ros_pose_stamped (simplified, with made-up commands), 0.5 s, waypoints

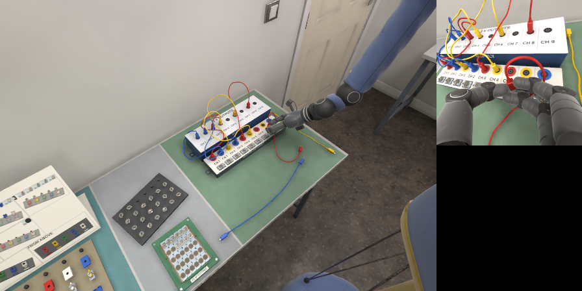R 444 -660 80, 71 -14 -69, -46 -83 -31, 0, tips 0 -12 159, 15 16 161, -15 -1 158. Base. Camera 494 119 921, 15 -60 -79, -98 -20 -4
pose: {position: {x: 0.4439, y: -0.6596, z: 0.0805}, orientation: {x: -0.873, y: 0.288, z: -0.391, w: 0.049}}
gripper: {position: 0.0000}
thumb: {thumb_x: 0.0000, thumb_y: -0.0120, thumb_z: 0.1593}
index: {index_x: 0.0152, index_y: 0.0159, index_z: 0.1613}
middle: {middle_x: -0.0152, middle_y: -0.0009, middle_z: 0.1577}
base: {forward: 0.0000, left: 0.0000, turn_left: 0.000}

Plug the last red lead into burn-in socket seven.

pose: {position: {x: 0.4441, y: -0.6596, z: 0.0805}, orientation: {x: -0.873, y: 0.288, z: -0.391, w: 0.049}}
thumb: {thumb_x: 0.0000, thumb_y: -0.0026, thumb_z: 0.1538}
index: {index_x: 0.0152, index_y: 0.0023, index_z: 0.1543}
middle: {middle_x: -0.0152, middle_y: -0.0042, middle_z: 0.1553}
